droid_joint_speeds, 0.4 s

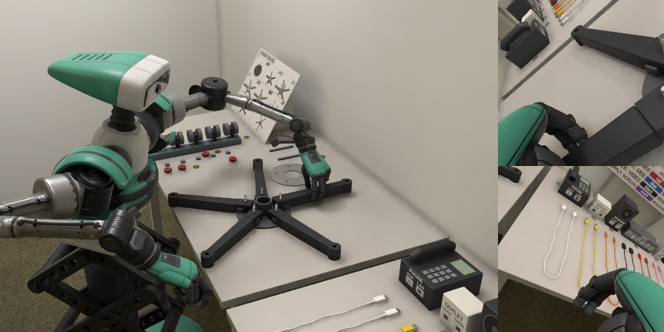R joints 84 128 -64 125 116 -56 -19, 354 -454 181, 1 -1 -100, 96 27 0, 50, tips 15 14 125, 24 80 126, 7 79 125, -10 40 66, -21 39 59. L joints 103 65 -100 90 114 -48 -44, 582 268 32, 3 1 -100, -54 84 -1, 26, tips 15 -25 124, 24 -66 125, 6 -66 125, -10 -43 56, -22 -41 51. Torso joints 164. Base. Camera 645 -1309 954, -15 87 -46, 99 15 -3

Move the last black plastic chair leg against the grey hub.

[0.00, 0.00, 0.00, 0.00, 0.00, 0.00, 0.00, 0.47, 0.000, 0.000, 0.000, 0.000, 0.000, 0.000, 0.000, 0.000, 0.000, 0.000, 0.000, 0.000, 0.000, 0.000, 0.000, -0.05, -0.03, 0.01, -0.06, 0.05, -0.01, -0.05, 0.89, 0.003, -0.007, -0.005, -0.002, 0.004, -0.003, 0.002, 0.001, 0.000, 0.000, 0.000, 0.000, 0.000, 0.000, 0.000, 0.000, 0.000, 0.000, 0.000]
